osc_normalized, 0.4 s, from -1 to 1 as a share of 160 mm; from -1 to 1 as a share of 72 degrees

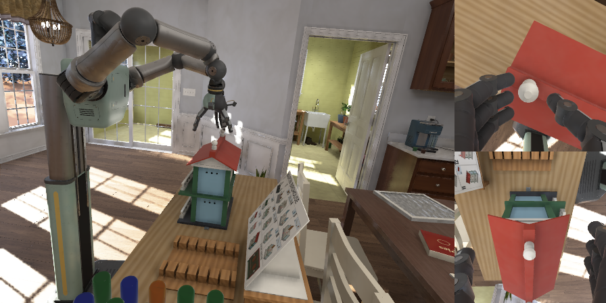R 567 -155 520, 2 19 -98, -100 10 0, 126, tips 0 -76 145, 23 73 147, 0 74 147, -23 74 147. L 634 226 462, 20 7 -98, 17 -98 -4, 38, tips 0 29 145, 23 -27 147, 0 -27 146, -23 -26 146. Base. Camera 539 -1204 709, 9 96 -27, 99 -7 9

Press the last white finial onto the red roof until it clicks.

[0.001, 0.006, 0.000, 0.000, 0.000, 0.000, -1.00, 0.000, 0.000, 0.000, 0.000, 0.000, 0.000, 0.000, 0.000, 0.000, 0.000, 0.000, 0.000, -0.004, 0.005, 0.009, -0.011, -0.009, -0.003, 0.39, 0.000, 0.000, 0.000, 0.000, 0.000, 0.000, 0.000, 0.000, 0.000, 0.000, 0.000, 0.000, 0.000, 0.000, 0.000]
